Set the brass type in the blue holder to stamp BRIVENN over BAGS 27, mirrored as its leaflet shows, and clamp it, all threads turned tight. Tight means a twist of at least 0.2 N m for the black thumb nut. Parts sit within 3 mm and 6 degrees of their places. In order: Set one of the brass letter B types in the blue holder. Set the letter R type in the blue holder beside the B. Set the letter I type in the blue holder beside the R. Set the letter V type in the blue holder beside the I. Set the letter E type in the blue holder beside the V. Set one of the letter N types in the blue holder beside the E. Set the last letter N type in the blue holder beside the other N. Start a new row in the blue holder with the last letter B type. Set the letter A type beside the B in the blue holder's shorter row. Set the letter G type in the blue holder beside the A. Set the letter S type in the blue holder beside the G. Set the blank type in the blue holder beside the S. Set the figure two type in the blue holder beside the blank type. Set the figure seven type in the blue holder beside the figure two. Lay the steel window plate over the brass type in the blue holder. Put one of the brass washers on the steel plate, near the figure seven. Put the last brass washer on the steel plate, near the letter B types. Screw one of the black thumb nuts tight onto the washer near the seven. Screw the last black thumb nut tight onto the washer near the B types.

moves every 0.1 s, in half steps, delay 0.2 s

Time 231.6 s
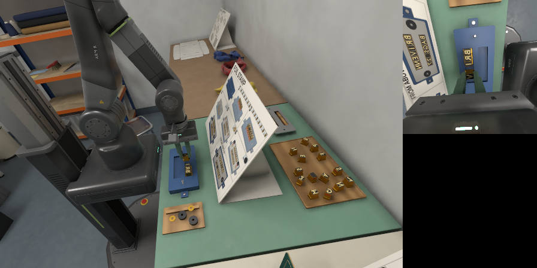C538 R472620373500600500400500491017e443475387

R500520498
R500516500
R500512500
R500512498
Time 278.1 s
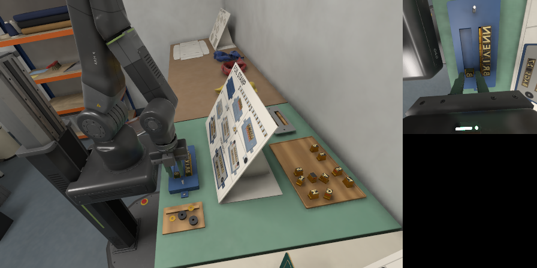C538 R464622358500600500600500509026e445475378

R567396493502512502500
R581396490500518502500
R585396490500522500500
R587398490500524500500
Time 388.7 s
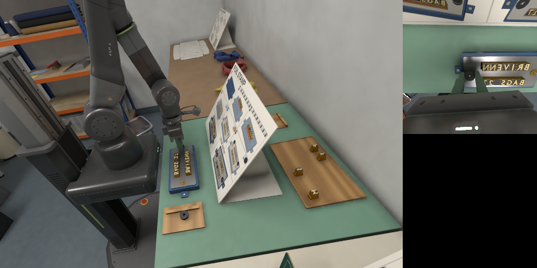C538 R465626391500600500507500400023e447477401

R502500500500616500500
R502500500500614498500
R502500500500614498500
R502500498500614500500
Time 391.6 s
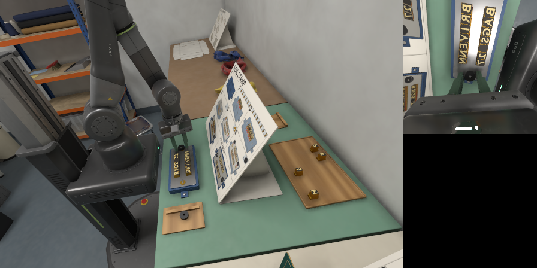C538 R465626391500600499408500461030e448477401

R500500500500386500500
R500498500500386502500
R500498498500386502500
R500500498500386500500
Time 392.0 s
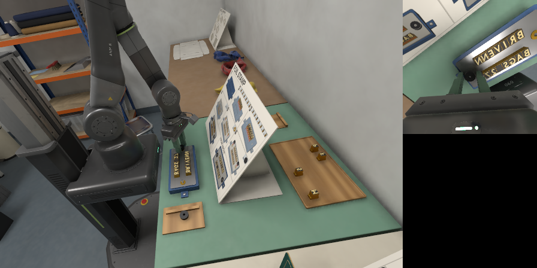C538 R465626391500600500470500405030e448477401

R500500500500386500500
R498500500500386500500
R498500500500386500500
R500500500500386500500
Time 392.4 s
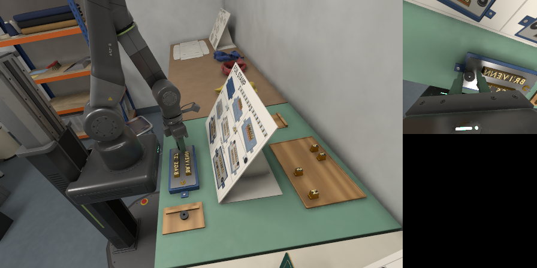C538 R465626391500600500553500415030e448477401

R500500500500386500500
R500500498500386500500
R500498500500386500500
R500498500500386500500
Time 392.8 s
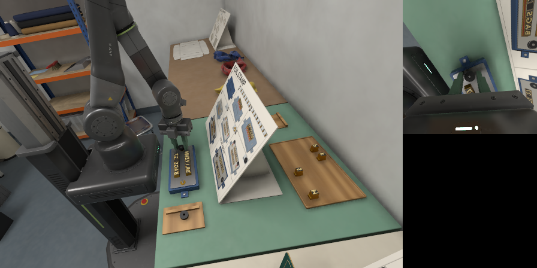C538 R465626391500600500599500486030e448477401

R498500500500386500500
R498500498500388500500
R500500500500392500500
R500500500500416500500
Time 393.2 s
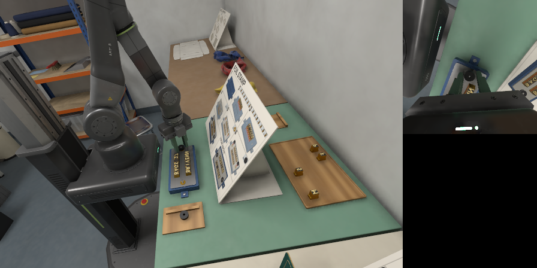C538 R465626391500600500575500566030e448477401

R500500500500446500470
R500498500500474500500
R500498500500492500500
hold
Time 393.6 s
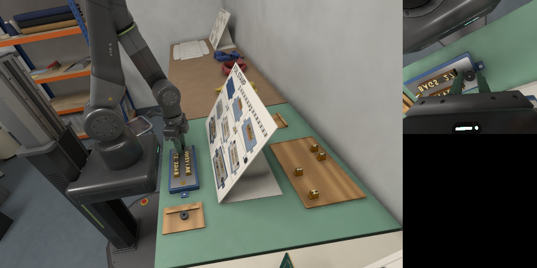C538 R465626391500600500522500598030e448477401

R500500500
hold
R500500500500504500500
R500500500500518500500
R500500500500540500500
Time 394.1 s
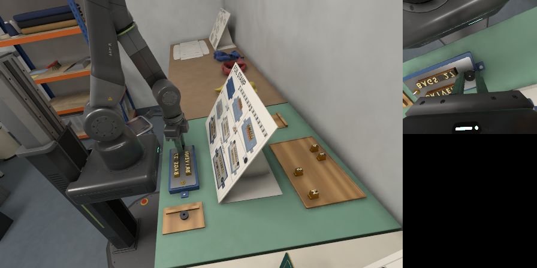C538 R465626391500600500518500598023e448477401

R500500500500570498500
R500500500500596498500
R500500500500610500500
R500500500500614500500
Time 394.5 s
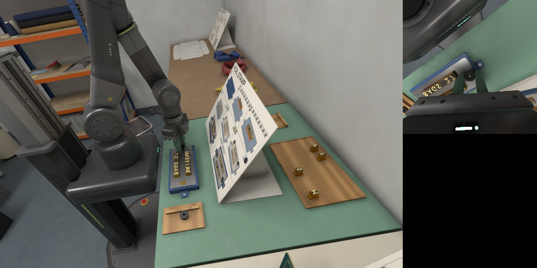C538 R465626391500600500547501588023e448477401

R500500500500614498500
R500500500500614498500
R500500500500614500500
R500500500500614500500
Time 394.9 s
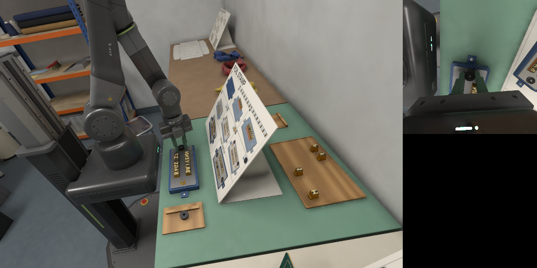C538 R465626391500600500597500523023e448477401

R500500500500614498500
R500500500500614498500
R502500500500614500500
R502500500500614500500
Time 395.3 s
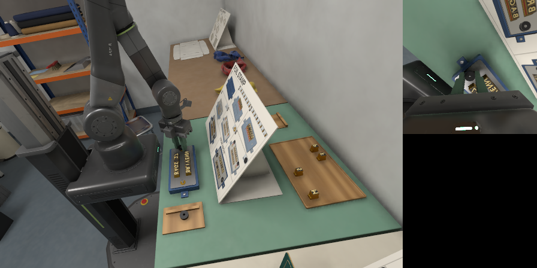C538 R465626391500600500581500441023e448477401

R502500500500614498500
R502500500500614498500
R502500500500614498500
R502500500500614498500
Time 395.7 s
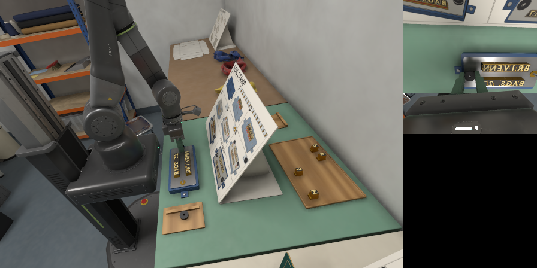C538 R465626391499600500508500400023e448477401

R502500498500614498500
R502500498500614500500
R502500498500614500500
R500500498498614498500
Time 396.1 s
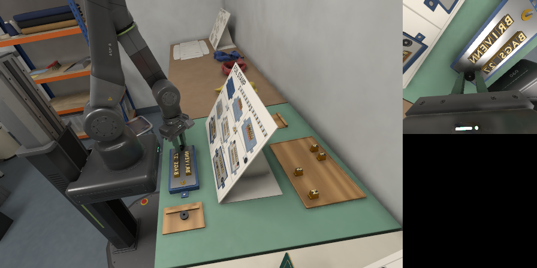C538 R465626391500600500429500429023e448477401

R500500498498614500500
R500500498500614500500
R500500498500614500500
R500500498500608500500
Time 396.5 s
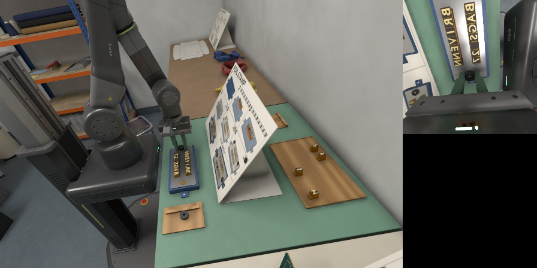C538 R465626391500600500400500508023e448477401

R500500498500582500500
R500500498500554500500
R500500498500528500500
hold
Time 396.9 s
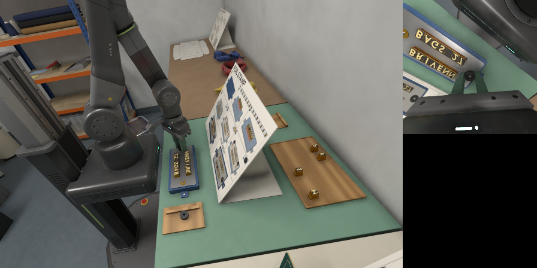C538 R465626391500600500433500575023e448477401

hold
R500500498498500500510
R500500498498500500507
hold
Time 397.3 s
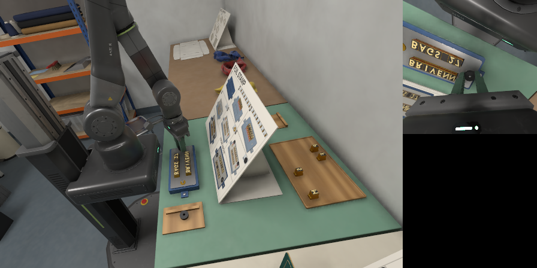C538 R465626391500600500444500583023e448477401

hold
hold
hold
R498500500500496500500
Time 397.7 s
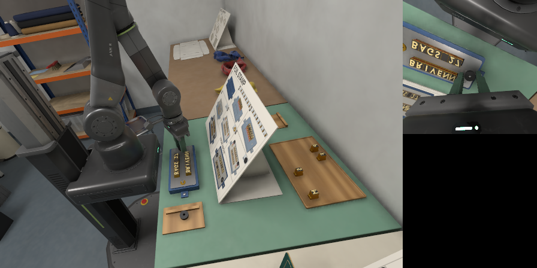C538 R465626391500600500444500583030e448477401

R498500500500480500500
R500500500500460500500
R500500500500430500500
R500498500500402500500
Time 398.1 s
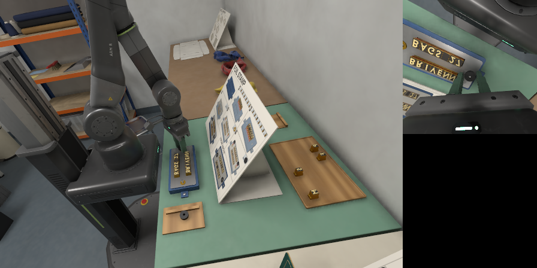C538 R465626391500600499439500579030e448478401

R498498500500390500500
R498500500502386500500
R500500500500386500500
R500500498500386500500
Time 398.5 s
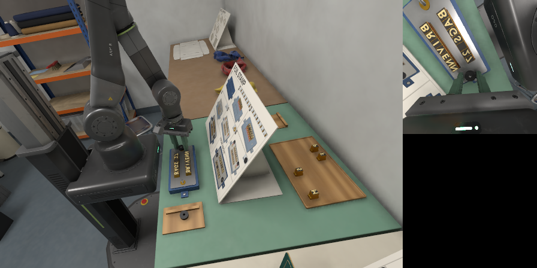C538 R465626391500600499403500524030e448477401

R498500500500386502500
R500500500500386500500
R500500500500386500500
R500500498500386500500
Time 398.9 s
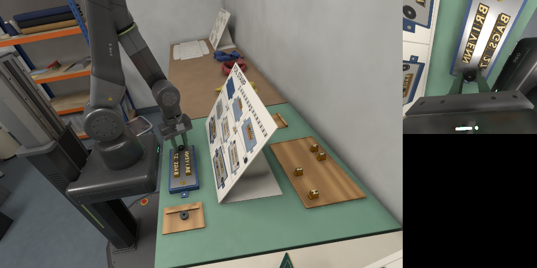C538 R465626391500600500419500442030e448478401

R500498500500386500500
R500498500500386500500
R498500500500386500500
R498500500500386500500
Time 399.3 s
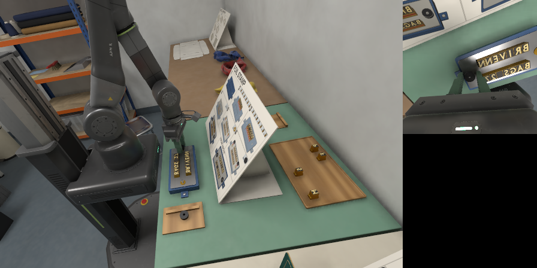C538 R465626391500600500492500400030e448477401

R500500500500386500500
R500500498500386500500
R500500498498386500500
R500500500498386500500
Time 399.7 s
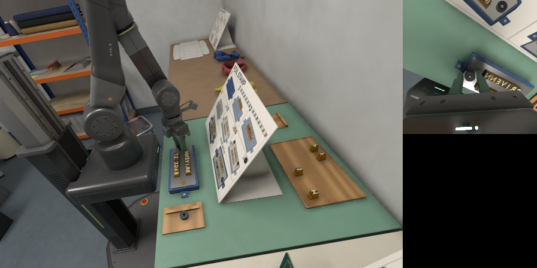C538 R465626391500600500570500429030e448477401

R500500500500386500500
R500498500500386500500
R498498500500386500500
R498500500500386500500
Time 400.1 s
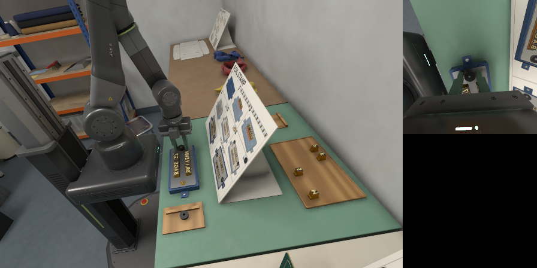C538 R465627391500600500600500507030e448478401

R500500498500388500500
R500500498500394500500
R500500500500418500500
R500500500500444500470
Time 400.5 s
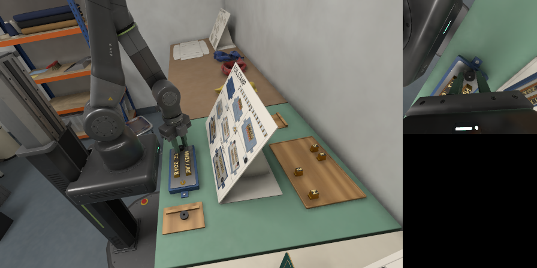C538 R465626391500600500560500580030e448478401

R500498500500472500500
hold
hold
R498500500500504500500
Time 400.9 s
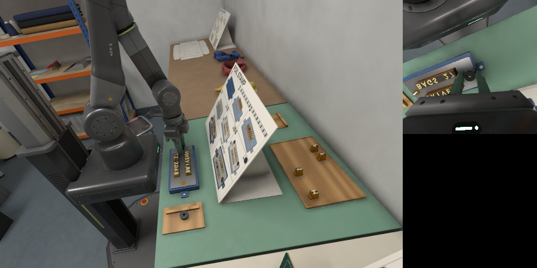C538 R465626391500600500518500598024e448478401

R498500500500518500500
R498500500500540500500
R498500500500572500500
R498500500500598500500
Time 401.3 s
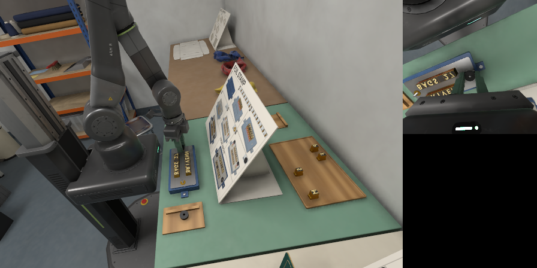C538 R465626391500600500524500597023e448478401

R498500500500610500500
R500500500500614500500
R500500500500614500500
R500500500500614500500
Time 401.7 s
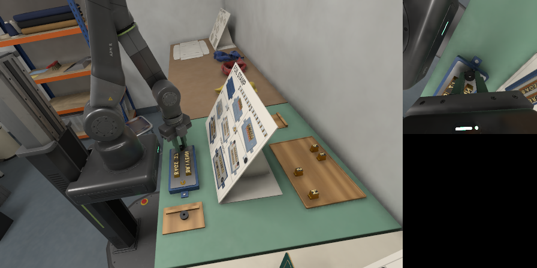C538 R465627390500600500585500553023e448478401

R500500500500614500500
R500500500500614500500
R500500500500614500500
R500500500500614500500
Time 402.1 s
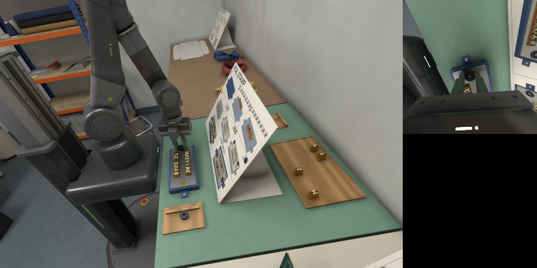C538 R465627390500600500598500480023e448478401

R502500500500614500500
R502500500500614500500
R502500500500614500500
R502500500500614500500
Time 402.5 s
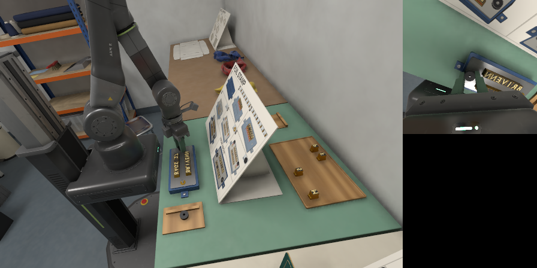C538 R465627391500600500549500413023e448478401

R502500500500614500500
R502500500500614498500
R502500498500614498500
R502500498500614500500
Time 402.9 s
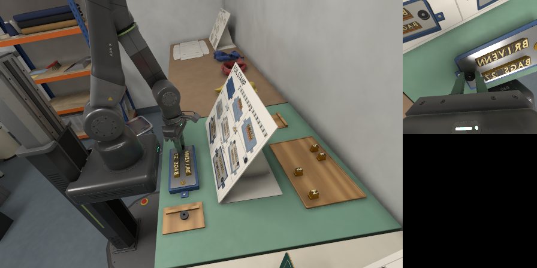C538 R465627391500600500465500406023e448478401

R502500498500614500500
R502500498500614500500
R500500498498614500500
R500500498498614500500
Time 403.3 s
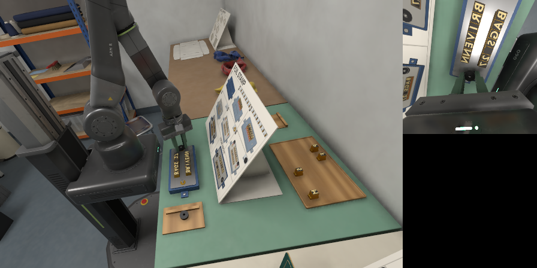C538 R465627391500600500406500466023e449478401

R500500498500612500500
R500500498500606500500
R500500498500584500500
R500500498498556500500
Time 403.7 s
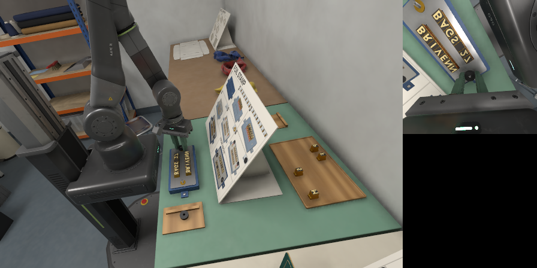C538 R465627391500600500413500549023e449478401

R500500498498528500500
hold
hold
R500500498500500500510
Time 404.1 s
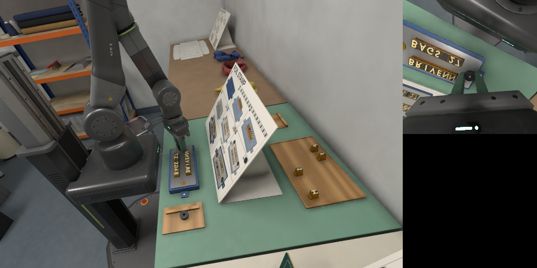C538 R465627391500600500443500582023e449478401

R498500498500500500507
hold
hold
R500498500500496500500
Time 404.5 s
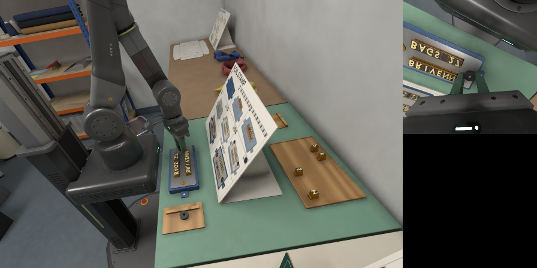C538 R465627391500600500444500583033e449478401

R500498500500480500500
R500500500500460500500
R500500500500430500500
R500500500500402500500
